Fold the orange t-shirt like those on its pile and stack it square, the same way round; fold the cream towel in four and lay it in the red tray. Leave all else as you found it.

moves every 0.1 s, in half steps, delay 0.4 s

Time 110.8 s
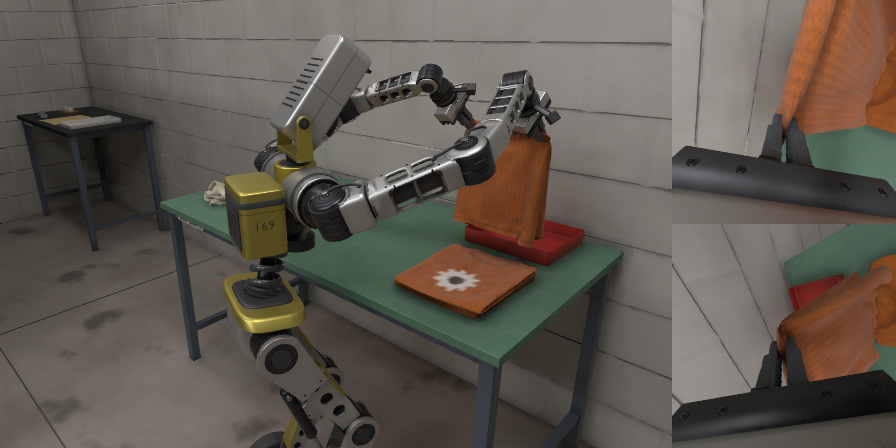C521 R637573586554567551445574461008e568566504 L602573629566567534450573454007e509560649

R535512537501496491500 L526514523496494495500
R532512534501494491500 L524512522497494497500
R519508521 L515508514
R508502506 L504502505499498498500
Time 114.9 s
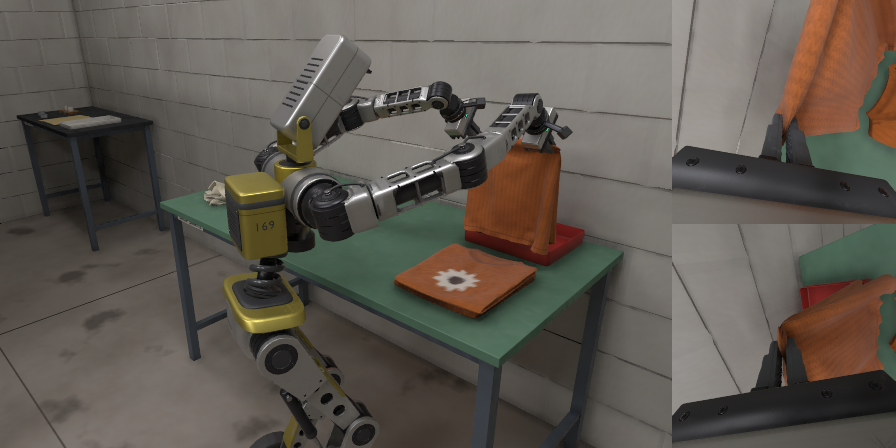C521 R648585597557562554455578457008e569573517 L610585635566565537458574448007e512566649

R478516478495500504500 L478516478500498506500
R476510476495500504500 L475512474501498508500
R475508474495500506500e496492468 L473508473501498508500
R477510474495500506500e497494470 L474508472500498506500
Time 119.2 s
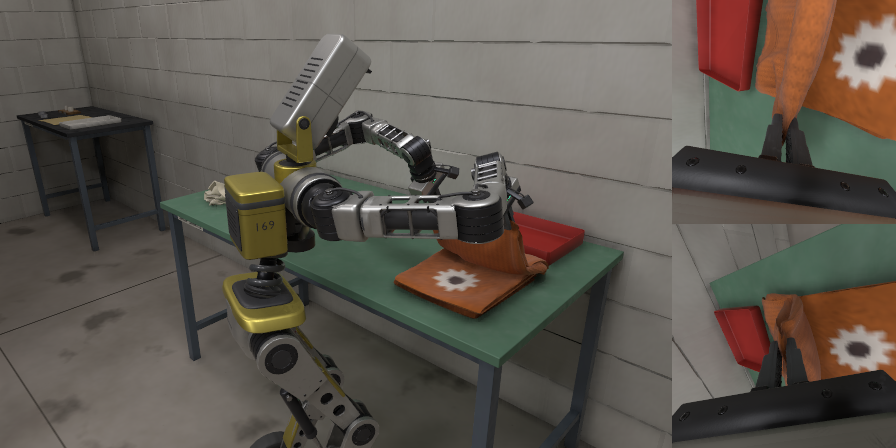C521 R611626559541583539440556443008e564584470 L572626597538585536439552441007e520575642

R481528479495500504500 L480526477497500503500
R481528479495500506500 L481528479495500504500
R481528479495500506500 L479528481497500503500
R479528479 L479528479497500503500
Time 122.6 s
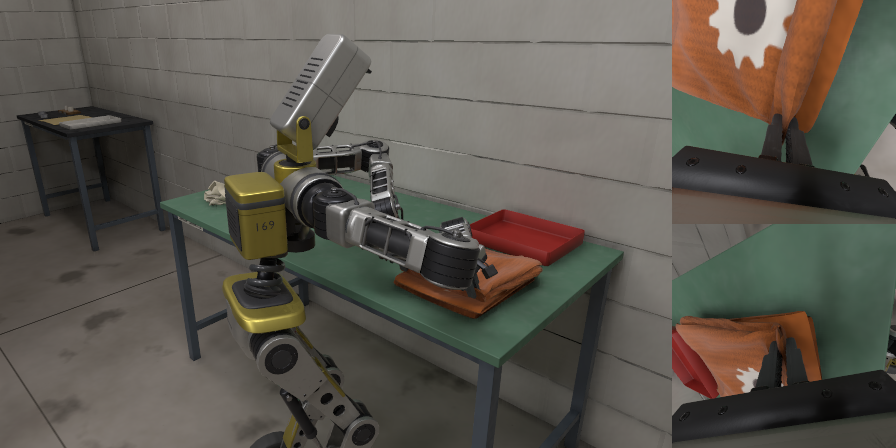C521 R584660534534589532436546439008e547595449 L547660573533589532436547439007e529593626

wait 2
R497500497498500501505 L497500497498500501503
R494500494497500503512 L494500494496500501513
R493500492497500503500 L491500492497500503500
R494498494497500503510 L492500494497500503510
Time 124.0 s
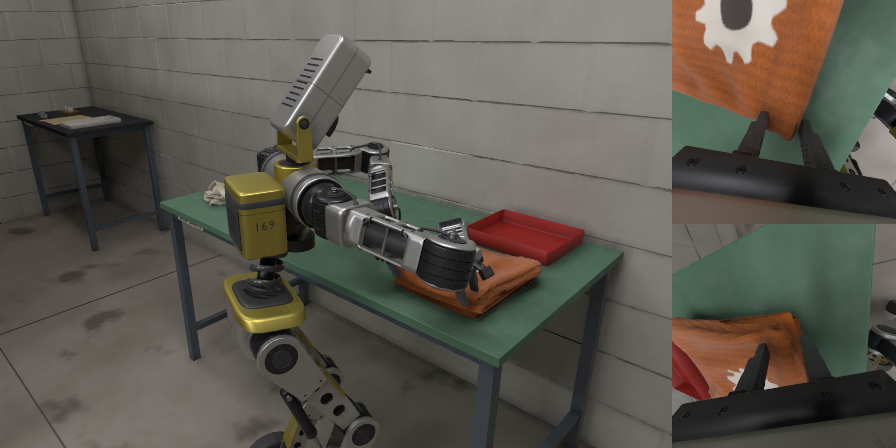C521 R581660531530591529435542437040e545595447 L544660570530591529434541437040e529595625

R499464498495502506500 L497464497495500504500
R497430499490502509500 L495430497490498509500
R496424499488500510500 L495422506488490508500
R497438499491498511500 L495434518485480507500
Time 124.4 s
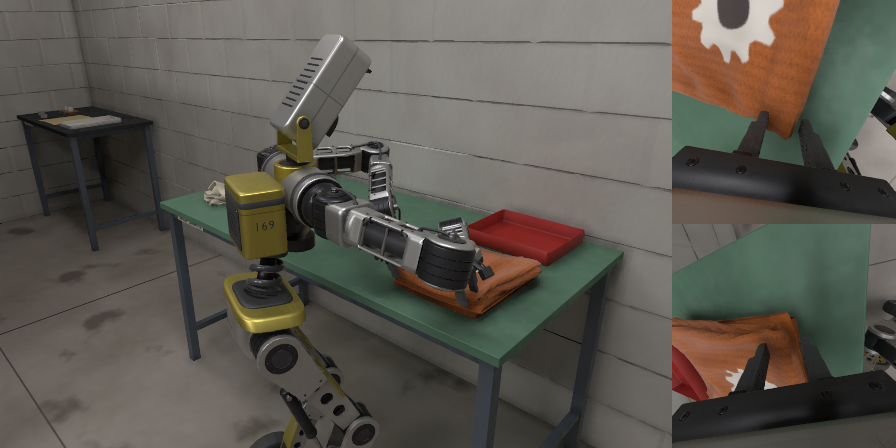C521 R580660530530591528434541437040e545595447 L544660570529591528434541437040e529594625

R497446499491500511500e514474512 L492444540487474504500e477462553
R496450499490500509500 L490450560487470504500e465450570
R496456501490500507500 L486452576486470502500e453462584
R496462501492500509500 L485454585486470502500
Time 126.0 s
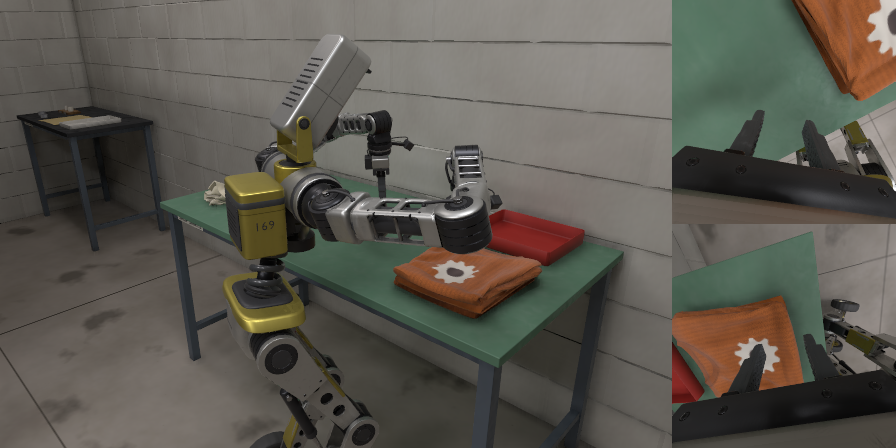C521 R575625530507599507427510432053e554582457 L534619616506600508496508400053e494579671

R479490498494500506500 L482472569492468502500e440498517
R480494498495500504500 L483476564492468502500
R487496498497500503500 L487486540497480503500
L496494514
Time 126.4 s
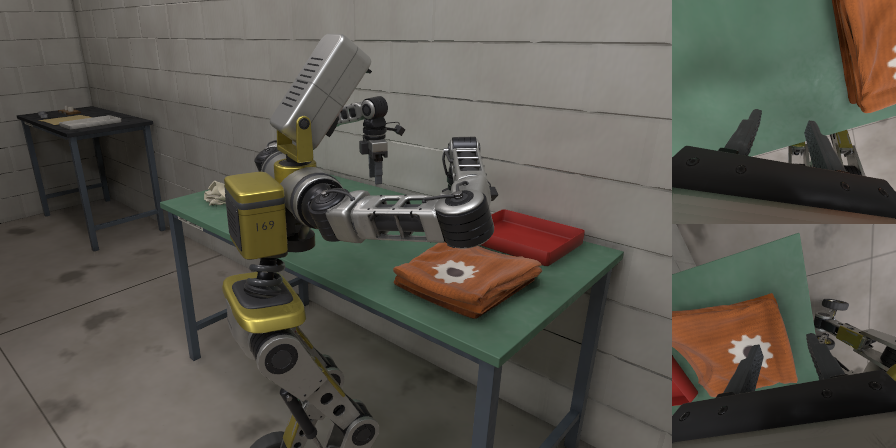C521 R572621529503600503426504433060e555580458 L530612631502600504521503402060e481577677

hold
hold
hold
B499500503
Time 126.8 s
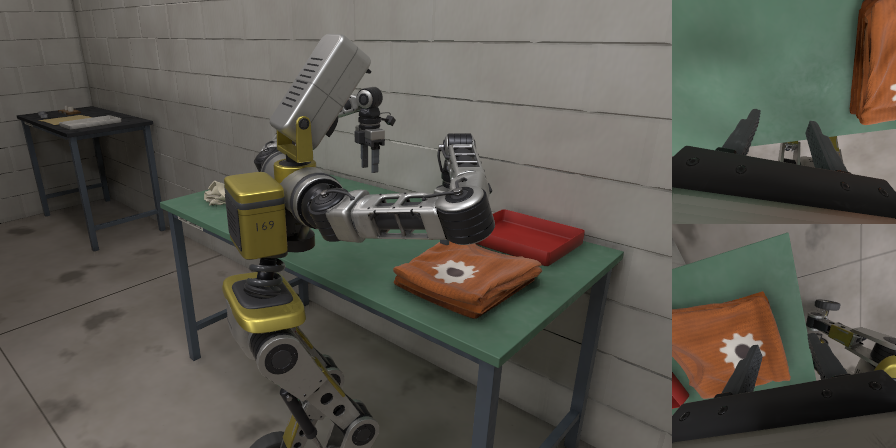C521 R568620529500600500426500432060e555578459 L527608642500600499538499407060e471578680

B499500508
B499500514
B498500519
L500500500 B497500525
B497500530
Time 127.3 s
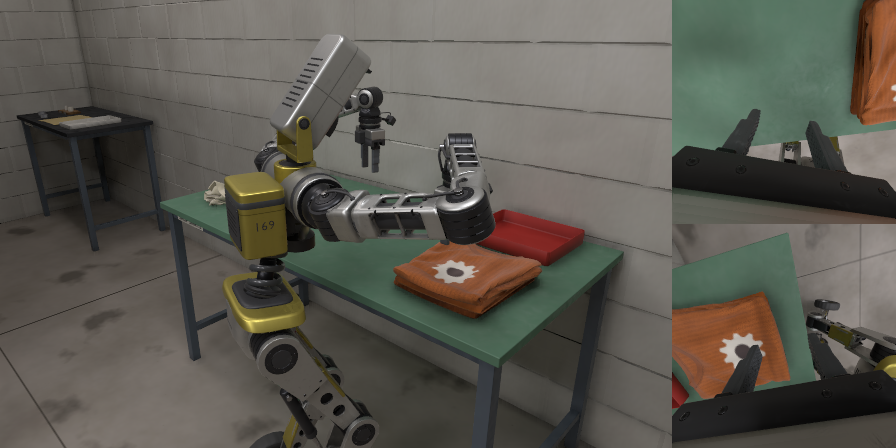C521 R568620529500600500426500432060e555578460 L527608642500600500538500407060e470578680

R501500502 L498500501 B496500535
B496500540
B495500546
R498500501 L498500501500498500500 B495499551
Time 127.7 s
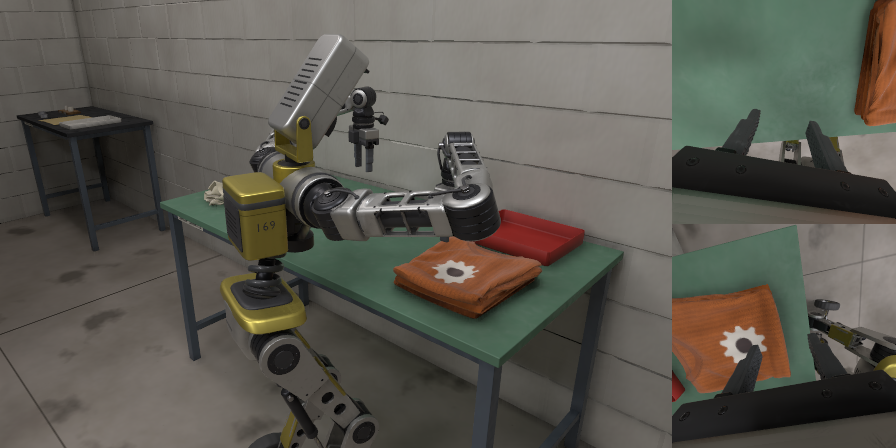C521 R569620535500600500430500428060e560578464 L521608645500600500543500410060e463578679

B494499555
B494500559
B493500563
B493500567
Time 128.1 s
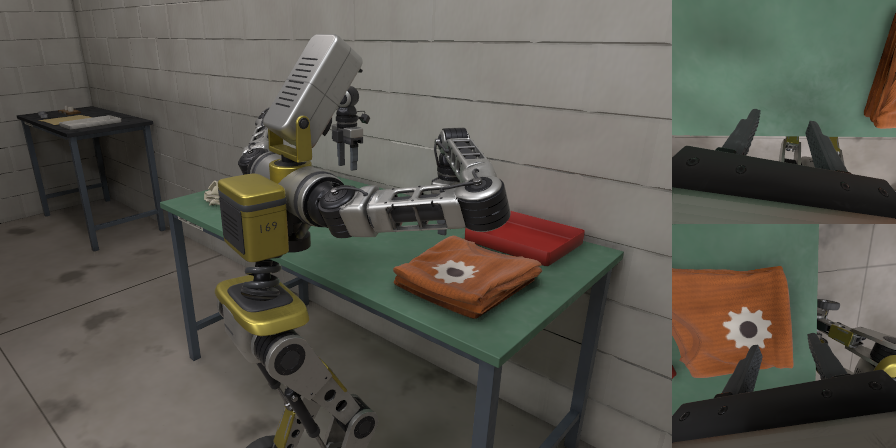C521 R568620546500600500439500421060e568578475 L508608650500600500553500415060e446578677

R500500500 B493499570
B492499574
R501500502 B492499577
B492500579
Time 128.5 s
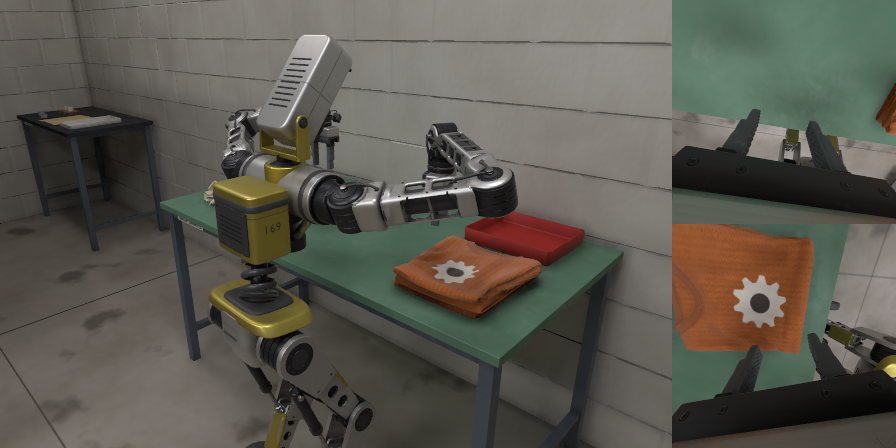C521 R565620563500600500454500411060e577578493 L488608655500600500568500427060e422578671

B492500581
B491500583
B491499585
B491499586
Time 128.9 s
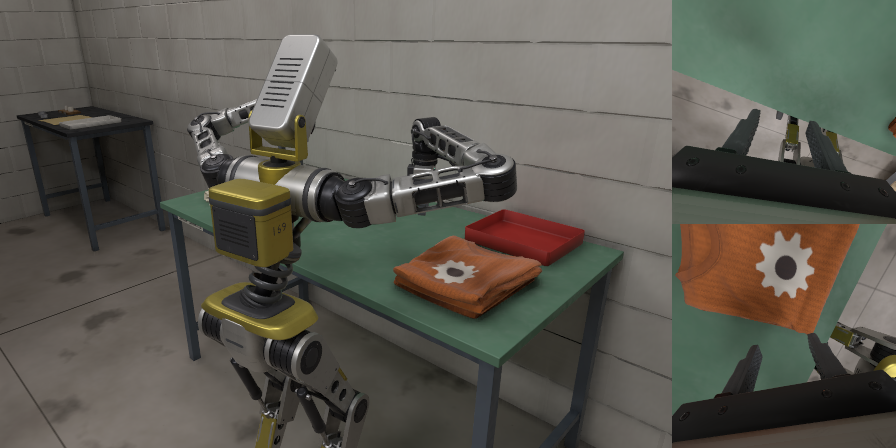C521 R558620583500600500475500403060e585578518 L462608655500600500582500443060e394578656

B491499586
B491499587
B491499587
B491500587
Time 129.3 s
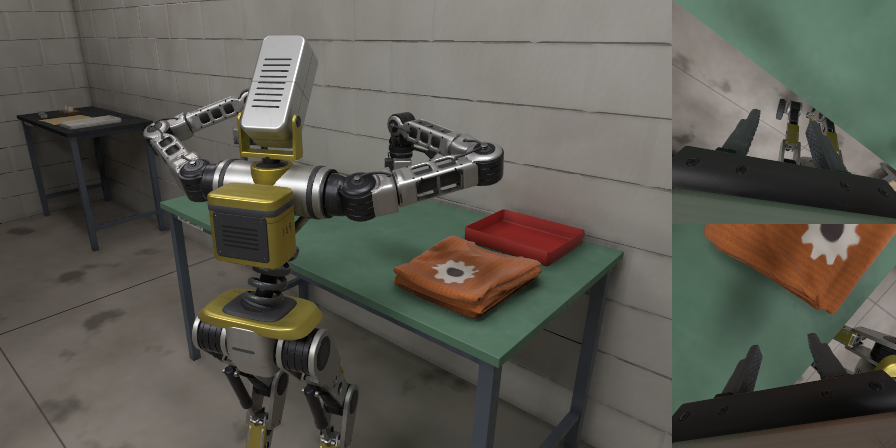C521 R544620603500600500499500400060e586578546 L433608649500600500594500465060e367578634

B491500586
B491499585
B491499583
B491499581
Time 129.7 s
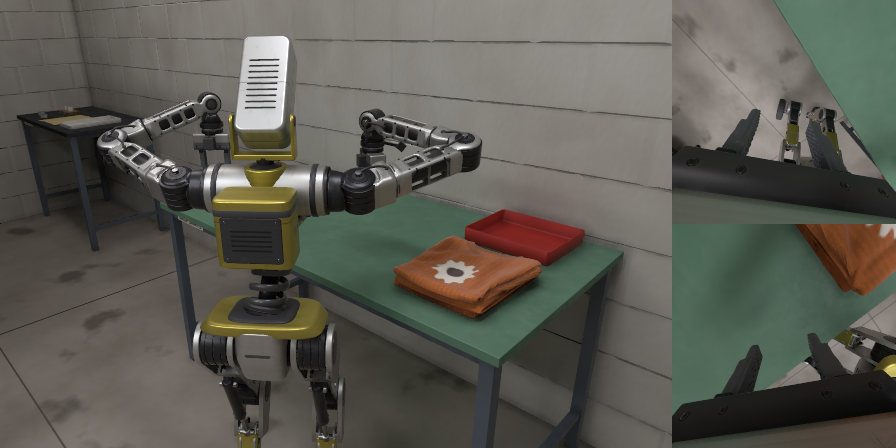C521 R525620619500600500525500403060e580578576 L406608636500600500600500491060e346578603

B491500579
B492500577
B493499574
B493499570
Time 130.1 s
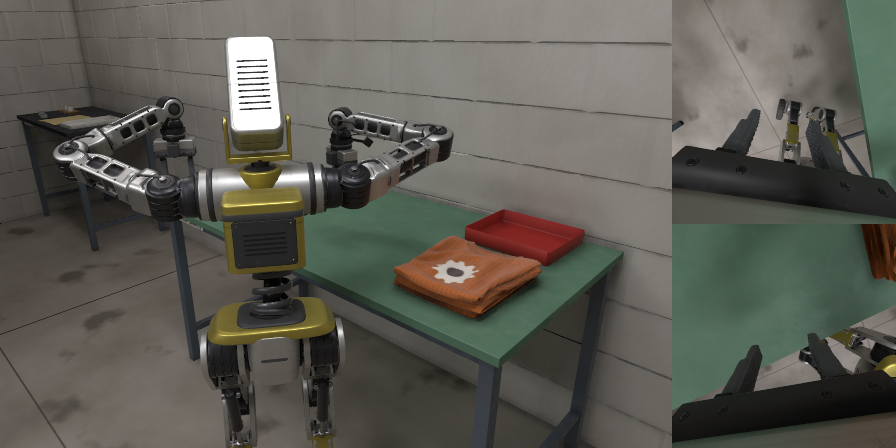C521 R502620630500600500549500413060e567578602 L383608616500600500599500516060e334578569

B493500567
B493500563
B493500559
B494499555
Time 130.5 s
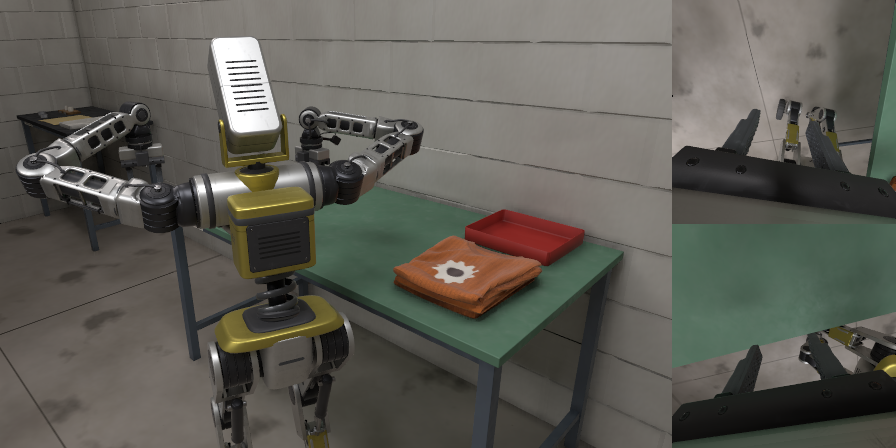C521 R480620635500600500568500426060e550578622 L367608593500600500592500539060e330578537

R502500499 B495499551
B496500546
B496500541
B496500535
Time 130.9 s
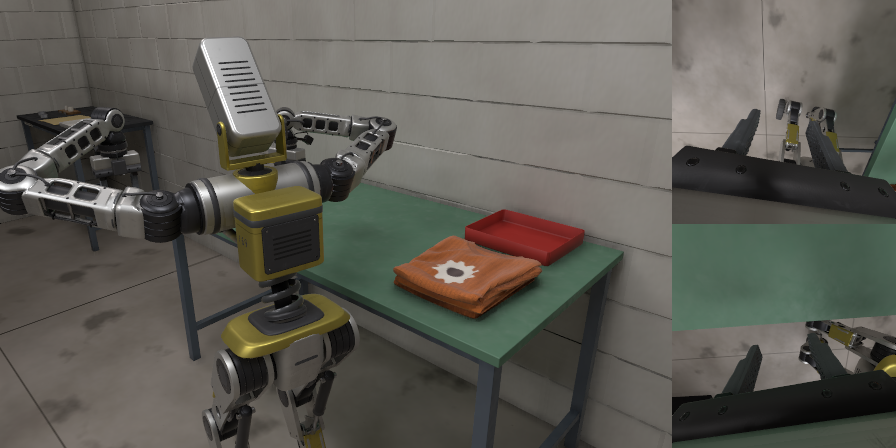C521 R462620634500600500580500441060e533578635 L359608572500600500583500555060e333578509

L501500502 B496500530
B497500525
B498500520
R501500502 B499500514
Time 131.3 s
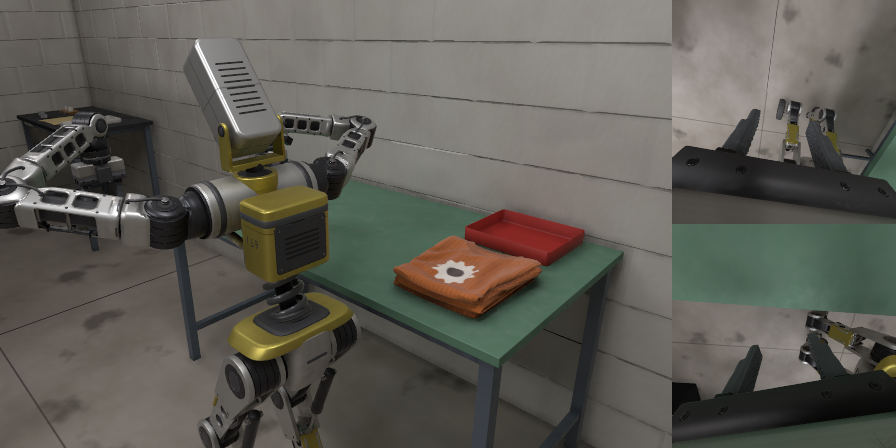C521 R448620632500600500588500453060e518578643 L355608556500600500575500567060e339578490

R503500501 L501500502500502500500 B499500508
B501500503
B504500500
B510500499
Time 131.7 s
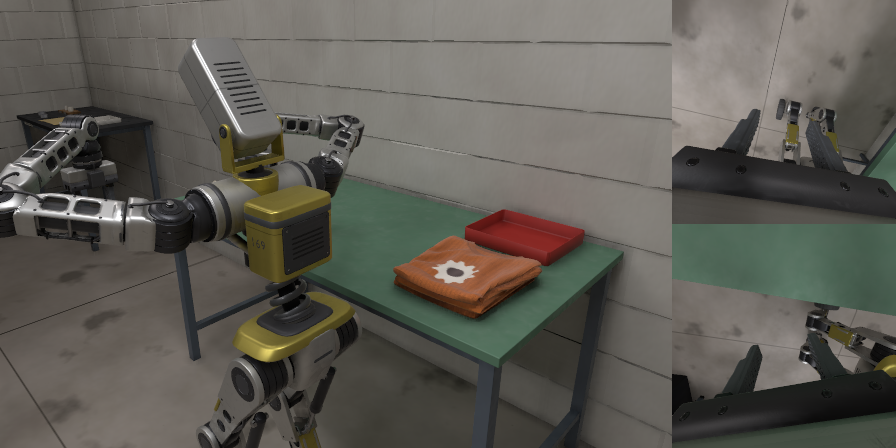C521 R441620630500600500591500460060e510578646 L354608547500600500569500572060e343578480

B517500500
B525500500
B531500500
B536500500
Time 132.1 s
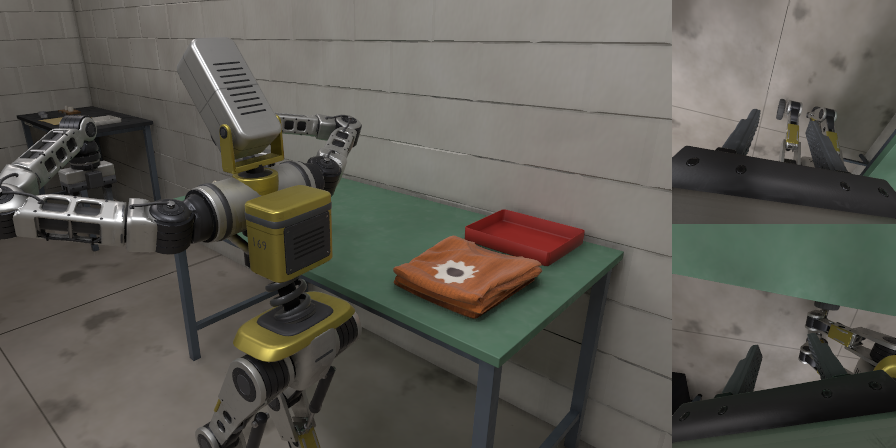C521 R440620630500600500592500461060e509578647 L354608546500600500569500573060e343578479

B542500501
B548500501
B553500500
B557500500
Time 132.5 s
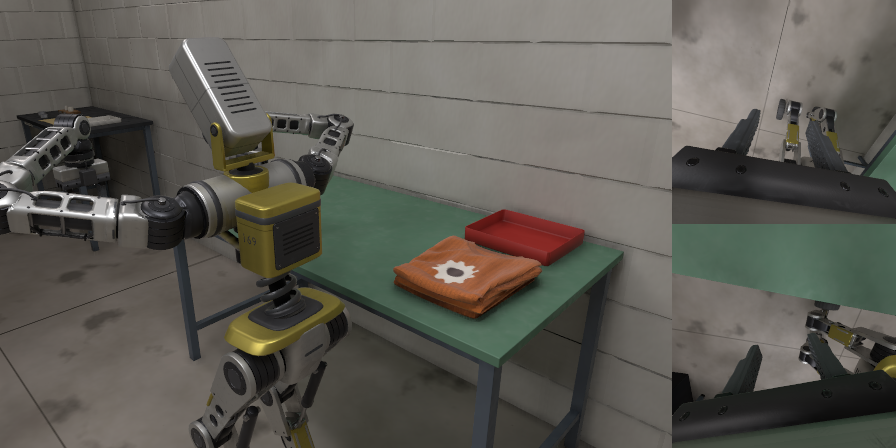C521 R433620637500600500592500461060e502578654 L347608553500600500569500573060e336578486

B560500500
B564500500
B567500500
B570500500
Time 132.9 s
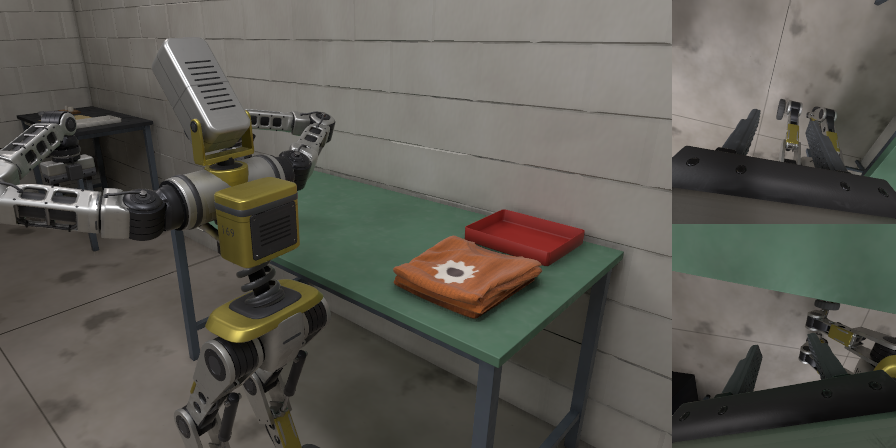C521 R418620650500600500592500461060e487578668 L332608566500600500569500573060e321578499

L500500500 B572500500
B573500500
B573500500
B574500500
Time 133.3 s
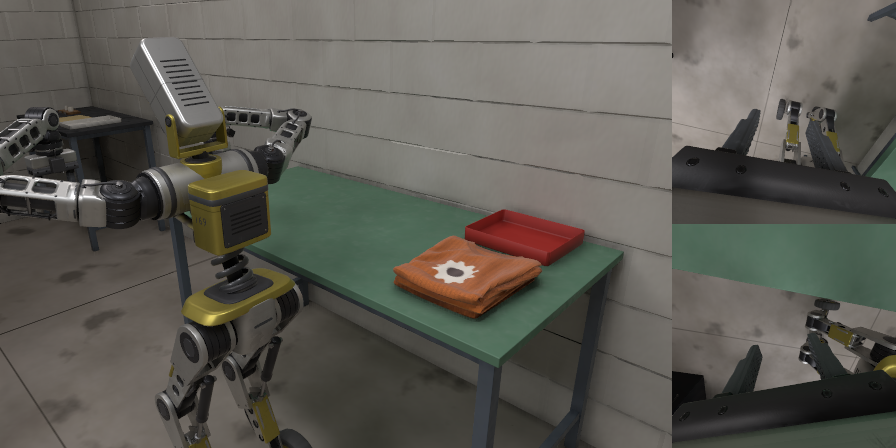C521 R398620669500600500592500461060e467578686 L312608585500600500569500573060e301578518

B573500500
B572500501
B570500501
B567500500
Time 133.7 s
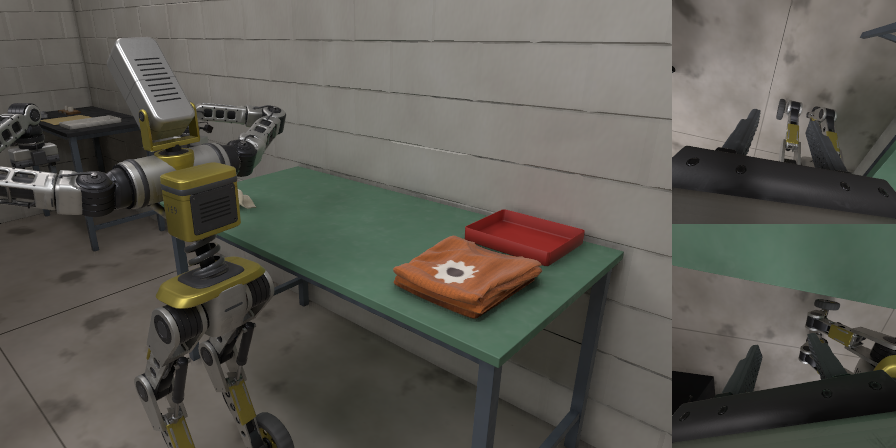C521 R375620690500600500592500461060e444578708 L289608606500600500569500573060e278578539

B564500500
B561500500
B557500500
B552500500
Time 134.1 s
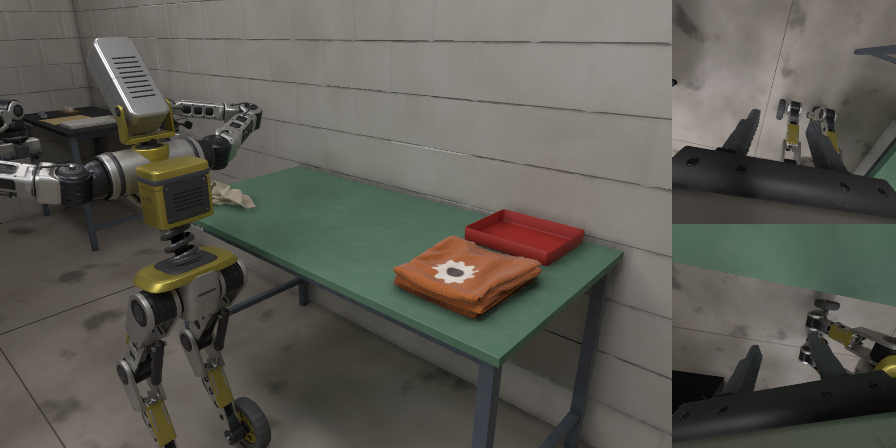C521 R352620712500600500592500461060e421578729 L266608627500600500569500573060e256578560

B547500500
B542500500
B537500500
B531500500
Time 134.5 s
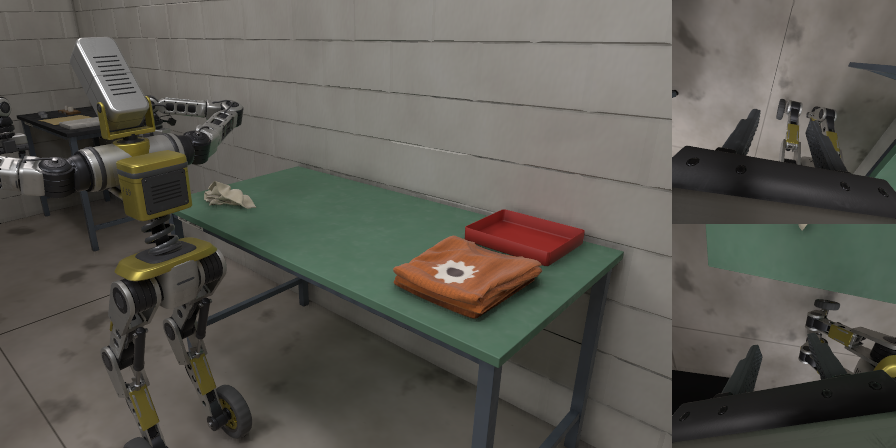C521 R333620730500600500592500461060e401578747 L247608646500600500569500573060e236578579

B524500500
B517500500
B511500500
hold
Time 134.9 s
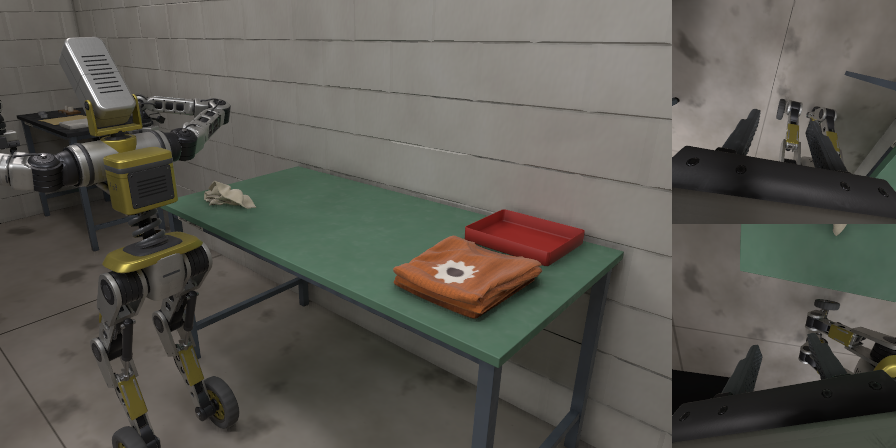C521 R319620743500600500592500461060e388578760 L233608658500600500569500573060e223578591

B501500497
B499500491
B500500483
B500500476
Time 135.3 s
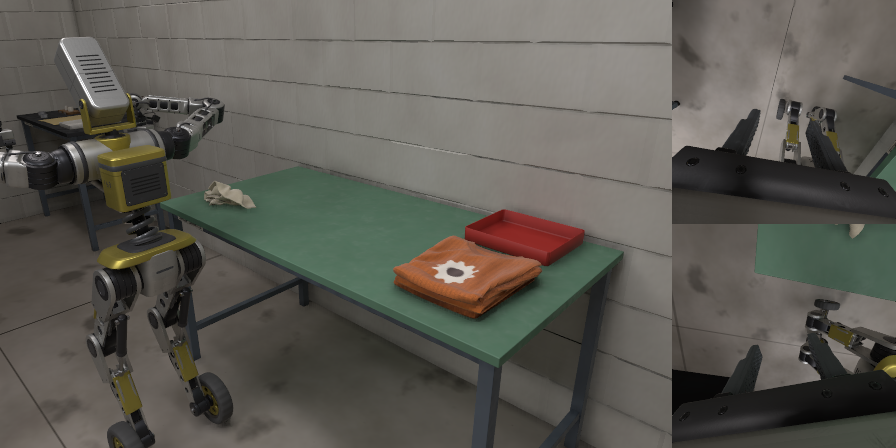C521 R313620748500600500592500461060e382578765 L227608664500600500569500573060e217578597

L501500502 B500500469
B500500463
R502500499500502500500 B501500457
B501500451
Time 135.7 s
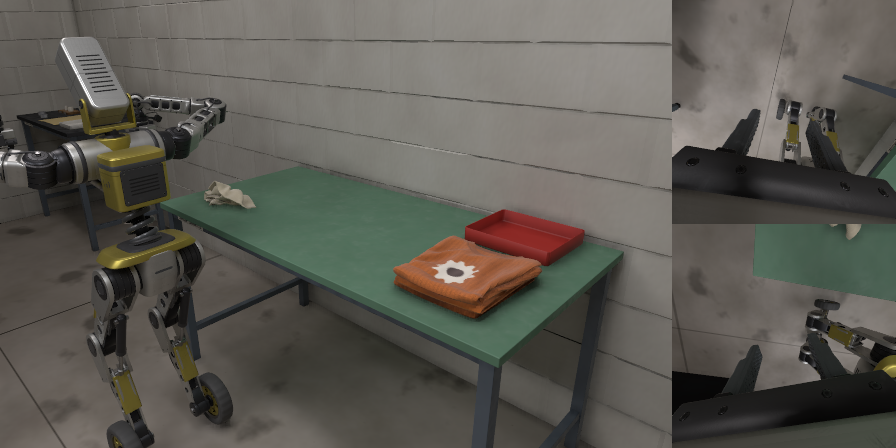C521 R316620748500600500591500459060e385578764 L228608666500600500570500571060e216578600

B500500446
B499500440
R502500499 B500500435
L501500502 B500500431
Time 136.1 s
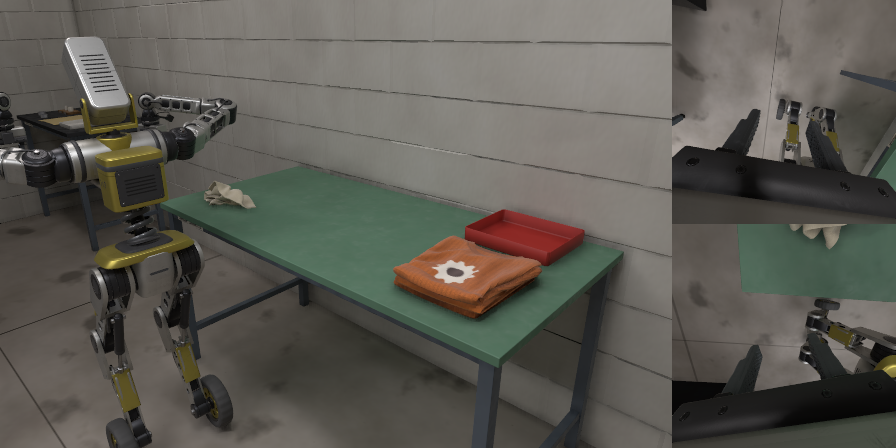C521 R327620750500600500586500449060e397578758 L231608678500600500578500563060e211578613

R501500502 B500500427
B500500424
B500500421
B500500418
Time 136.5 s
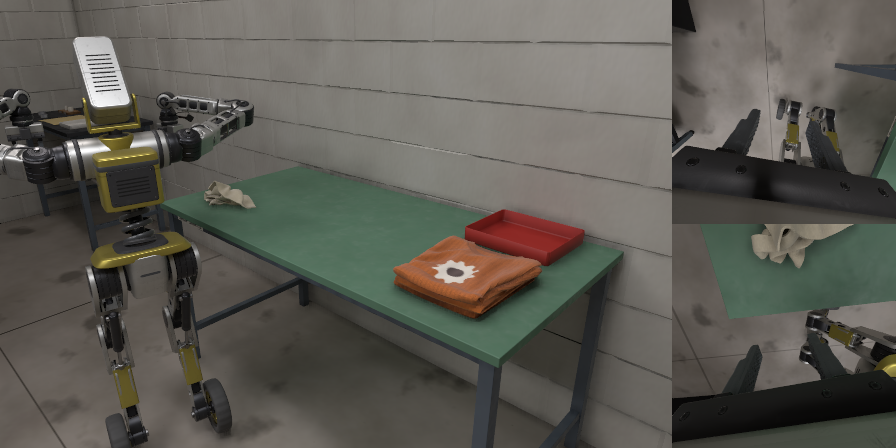C521 R346620750500600500575500434060e416578745 L238608696500600500588500548060e207578635

B500500416
B500500416
B500500415
B500500415
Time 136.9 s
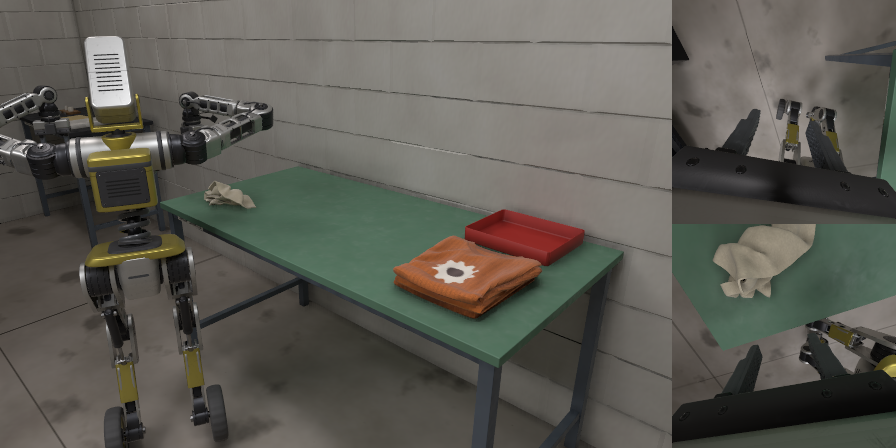C521 R369620745500600500559500419060e437579724 L252608716500600500596500527060e208578665

B500500415
B500500416
B500500418
B500500421
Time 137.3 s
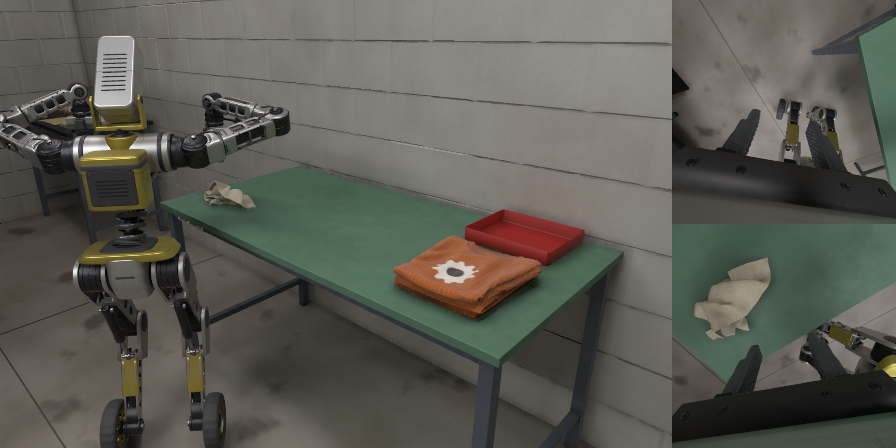C521 R393620733500600500536500407060e453579696 L272608735500600500600500502060e217578696

B500500424
B500500426
B500500430
B500500435
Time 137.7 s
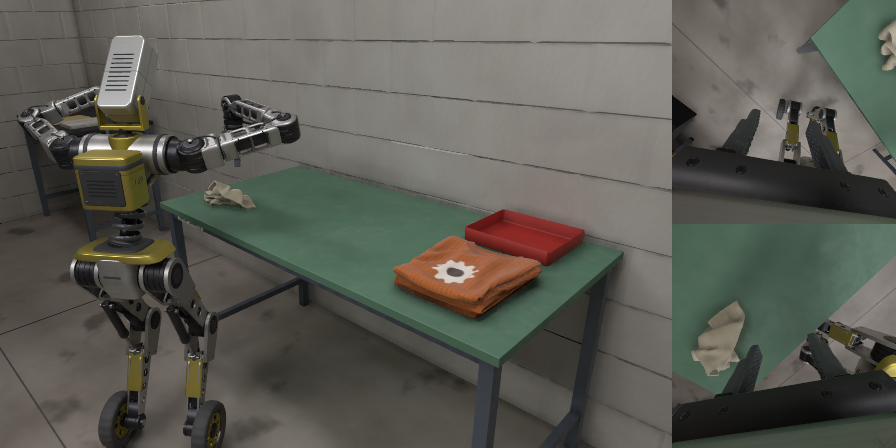C521 R413620716500600500512500401060e462579665 L297608748500600500597500477060e233578723

B500500440
B500500445
B500500450
B500500456
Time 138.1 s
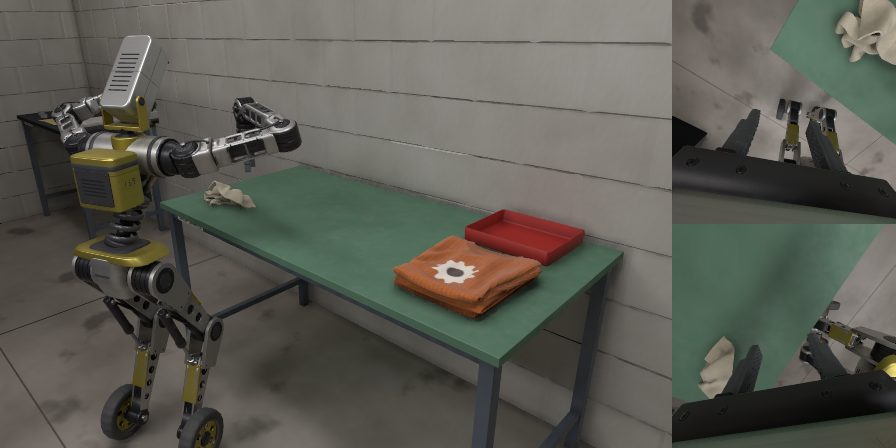C521 R426620697500600500489500401060e463579636 L320608753500600500590500456060e253578744

B500500462
L498500501 B500500469
B500500475
R499500503 B500500482
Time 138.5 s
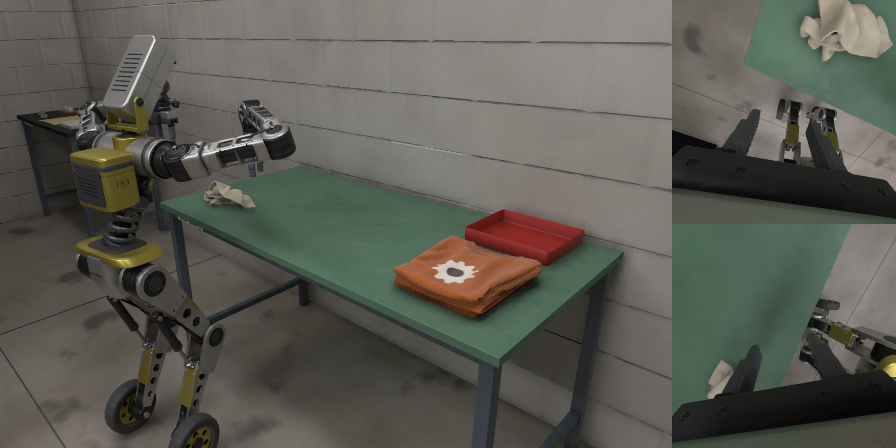C521 R433620680500600500473500404060e460579615 L339608754500600500581500442060e271578756

L498500501 B500500489
hold
hold
R497502505500498500503 L501502502500500500504
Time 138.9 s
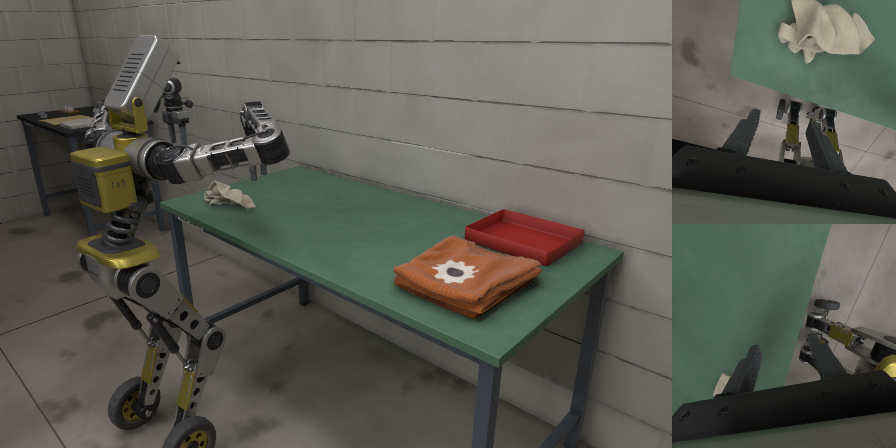C521 R436620671500600500464500407060e456579602 L349608753500600500575500434060e282578762

R488512535500490500500 L502514508500504500500
R478522568500482500500 L507528515500506500504
R472528582500478500500 L507536521500508500500
R472528582500478500505 L507534521500508500503
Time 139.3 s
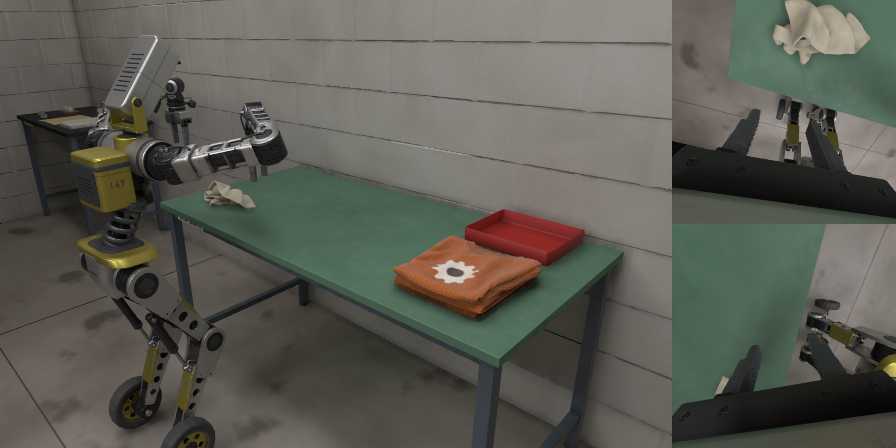C521 R437620669500600500462500408060e455578600 L351608753500600500574500433060e284578763

R472528582500478500500 L508534518500508500500
R472530582500478500500e492498588 L510534518500508500504
R472530584502476499500e487500584 L508534518500508500500
R470528585503476501505e482504583 L506534519500508500504
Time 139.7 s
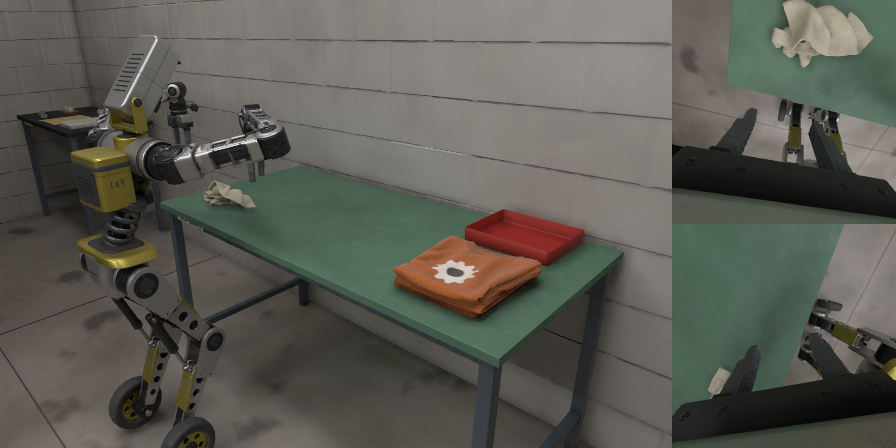C521 R433624681500600500472500404063e457577613 L352613756500600500571500430068e284580763

R470528583500478500500 L506534519500508500500
R472528584502478499500 L506534519499508498504
R472528582502476499500 L508534518501508497500
R472526582502476499505 L508534518502508499503
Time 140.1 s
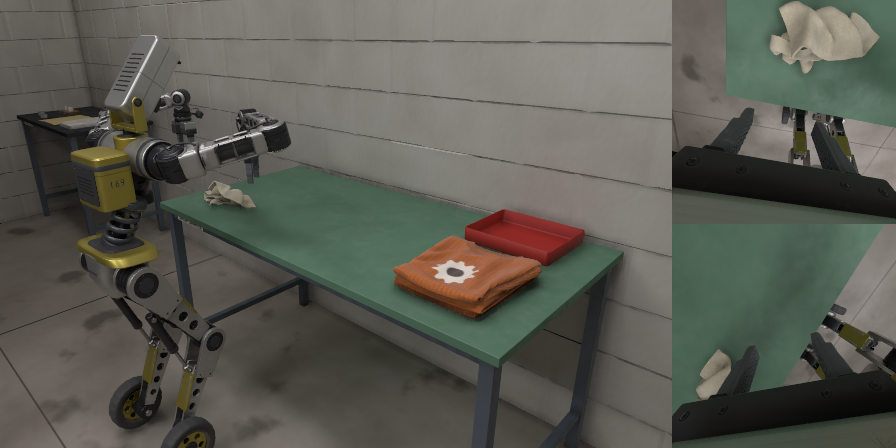C521 R427630699500600499489500401068e455577633 L354620760500600500567500426075e284583764

R472528584500478500500 L508532518500508500500
R472528584500478500500 L506534519500508500504
R472528584502478499500 L506534519500508500500
R474526577503478501500 L507532517500508500500
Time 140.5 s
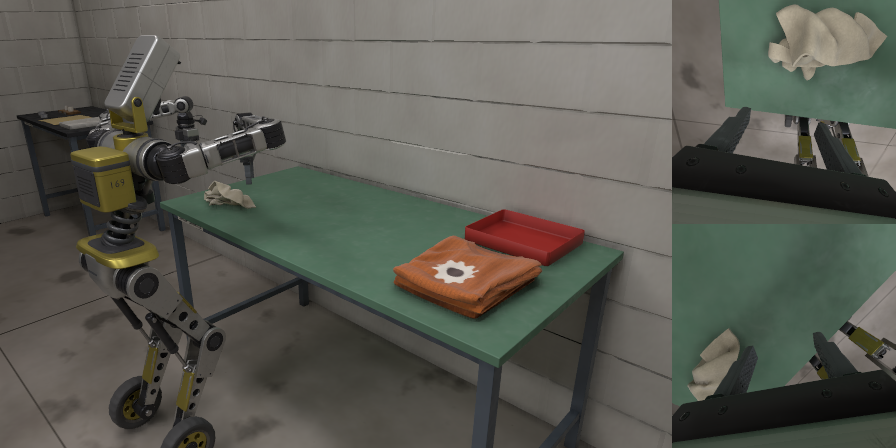C521 R420636717500600500506500400073e450580651 L355627764500600500562500422083e284586764

R485516547 L507518510
R497506516502496499503 L503506503
hold
L500500500
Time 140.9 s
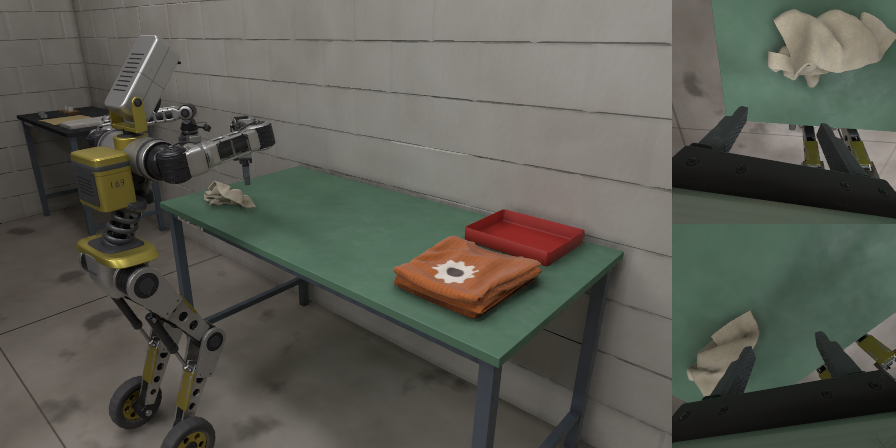C521 R414642735500600499523499403078e439584667 L357635768500600500557500418090e285589765

R501498502500500500500
L498500501
hold
hold
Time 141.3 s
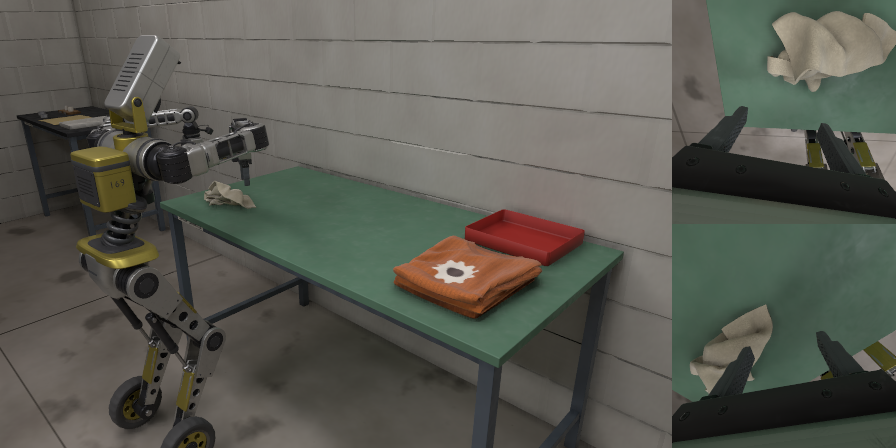C521 R412645741500600500529500404081e435586672 L357637769500600500555500417090e286590765

L502500499
R501504502500500500486 L504500501500500500487
R504520513503498501500 L518504505500496500500
R508538527505494503475 L532510509500492500486
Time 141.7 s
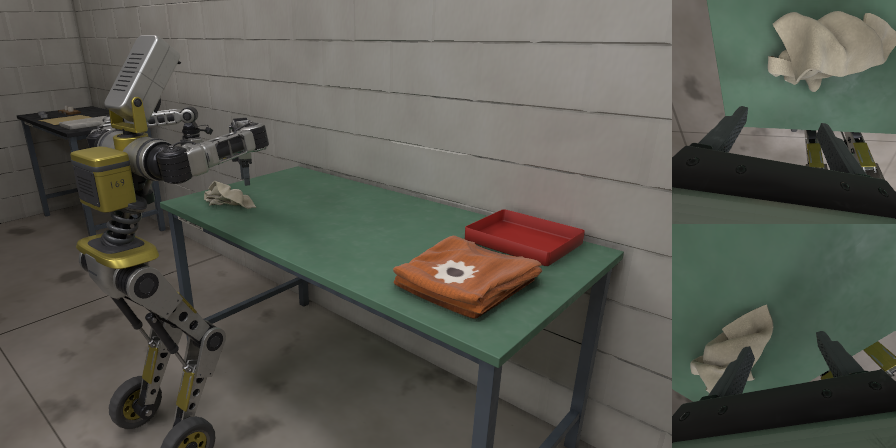C521 R412645741500600500529500404081e434586672 L357637769500600500556500417090e286590765

R510548531507492502500 L537518509500492500500
R505548530507492502487 L532520509500492500487
R504548526507494502500 L525522507500490500500e524498503
R503548522507494502495 L523526507500490500492e520500502
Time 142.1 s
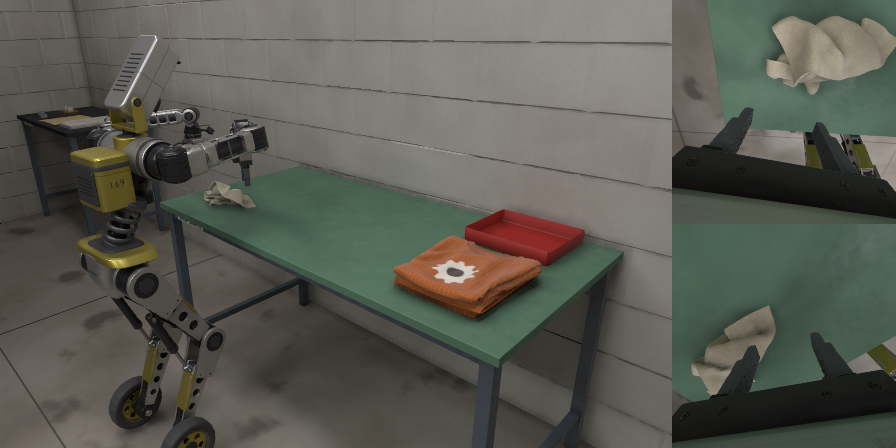C521 R413647743499600501530501405054e434587673 L360638770500600500557500418064e287590765

R504550518506494500500 L519528509502490499500
R502552514504496501500 L517532507502490499494
R499554511 L513536507500492500500
R501550508 L510538505500492500500
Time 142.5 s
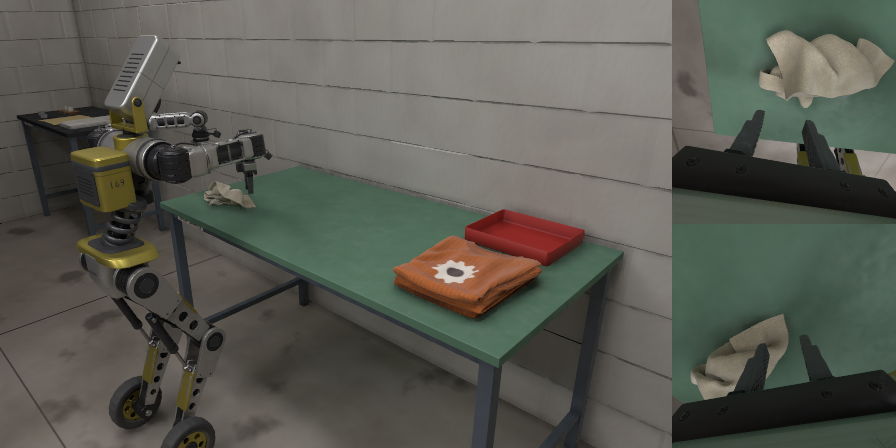C521 R414658749497600506535506406036e431594676 L366642772500600500563500422042e294590766

R499538504 L503526503
R500524500 L502508499
R500514500 L500500500
R500512500
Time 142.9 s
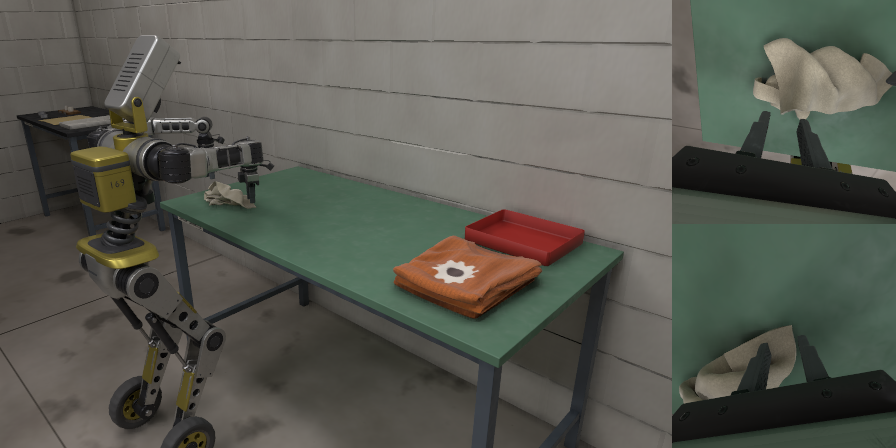C521 R415669752497600508537509407036e429600677 L370650773500600500568500426036e298593767

R500510500
hold
R500506500
hold
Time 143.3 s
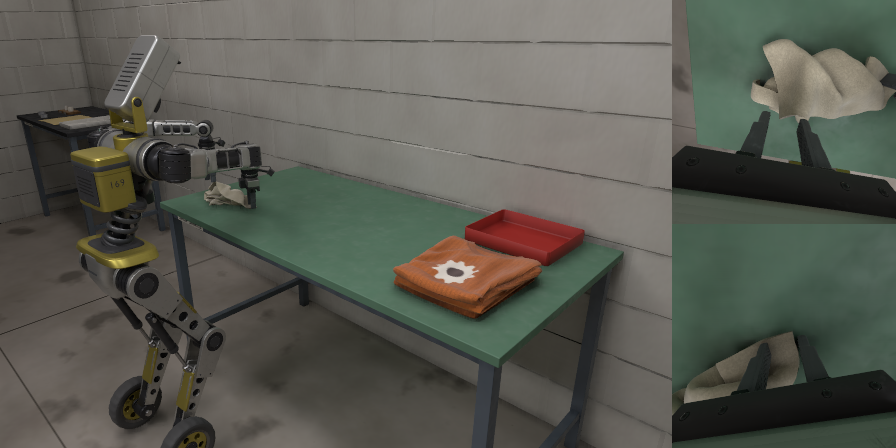C521 R415674752497600508537509408036e427604678 L370652774500600500569500428036e298594767

R501504497
R499504498
hold
L500502500500500500497
L498516501500500500497
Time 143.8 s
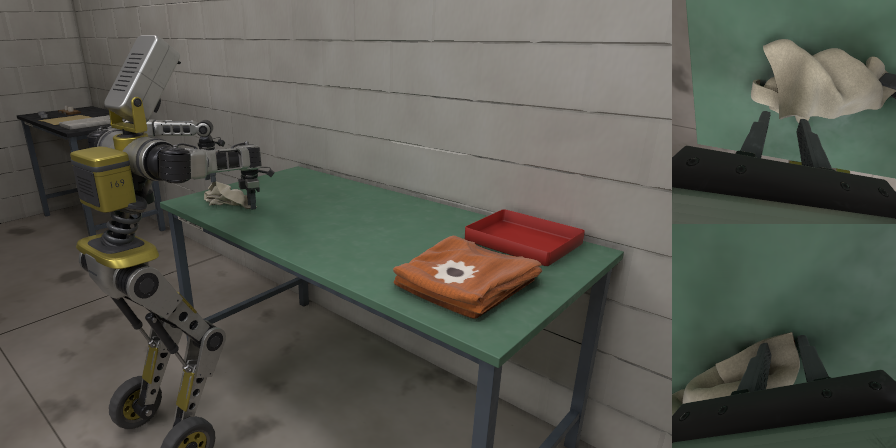C521 R414675752497600509537509408036e427604678 L370652774500600500569500427036e298594767

L499532503500500500497
L501538502
R500504500498500501494 L502536499
L500530500500500500497
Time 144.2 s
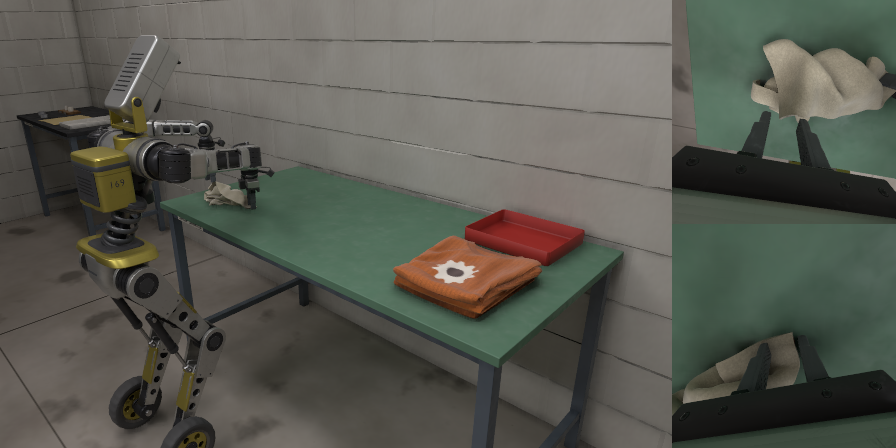C521 R414674752497600509537509408036e427604678 L370652774500600500569500428033e298594767

R499504503497500499490 L500526500
R499504504 L502518499
R497504505500500500494 L500510500500500500492
R497504505 L500506500
